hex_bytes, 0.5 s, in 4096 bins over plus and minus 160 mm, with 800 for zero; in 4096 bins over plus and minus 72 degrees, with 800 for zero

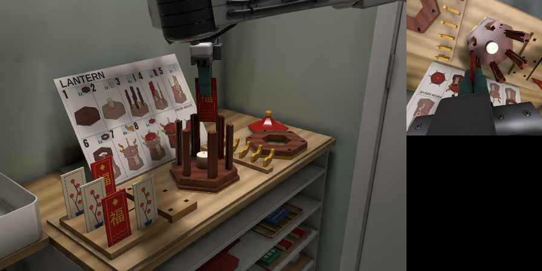R 6 298 1039, 5 100 -1, -20 0 -98, 6. Base. Camera 527, 0 38 93, 100 1 0

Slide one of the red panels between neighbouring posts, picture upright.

819804ACF8037BD800FF7800800800
